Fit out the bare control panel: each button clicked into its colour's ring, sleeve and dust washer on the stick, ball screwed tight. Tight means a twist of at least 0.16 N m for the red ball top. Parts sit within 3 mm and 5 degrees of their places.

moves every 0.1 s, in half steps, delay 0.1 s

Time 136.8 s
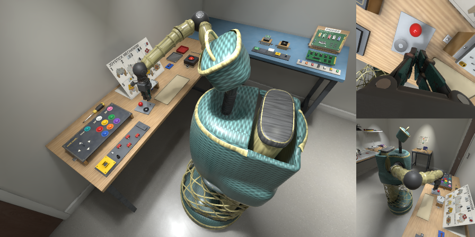C552 R431719473500600500527500596007e525630544

R426438427500494500500
R416460416500492500500
R411478411500492500500
R411490409500494502500
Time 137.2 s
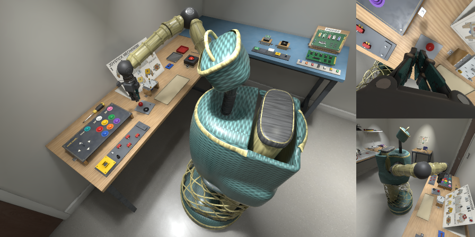C552 R415707457501600500522499598007e509620533

R411496411498494502500
R411500411498494502500
R411500411500494502500
R411502411500492502500
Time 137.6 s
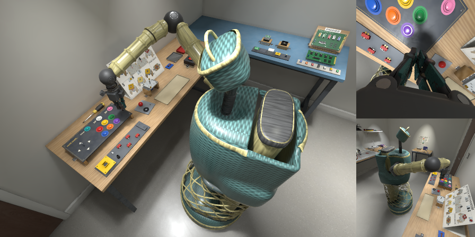C552 R397706437501600500518500598007e486617517

R409502409500492502500
R409502409498494502500e415510411
R409502409498494502500
R409500411500494502500
